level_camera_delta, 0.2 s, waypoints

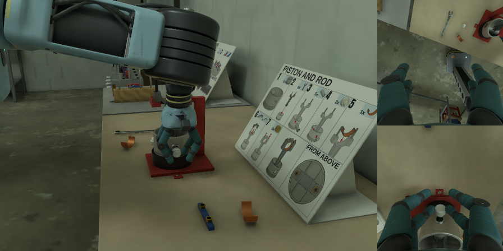R -26 341 769, -2 100 8, -97 0 -23, 31, tips 19 -24 131, 19 24 131, -19 18 131, -19 -18 131. L -335 -5 1077, 0 100 0, 54 0 -84, 112, tips 19 66 131, 19 -66 131, -19 -66 131, -19 66 131. Base. Camera 416, 0 33 95, 100 0 0

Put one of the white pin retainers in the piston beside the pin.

R500499506502499500499t500500500i500499500m500495499r500505499 L500500500 B500500500
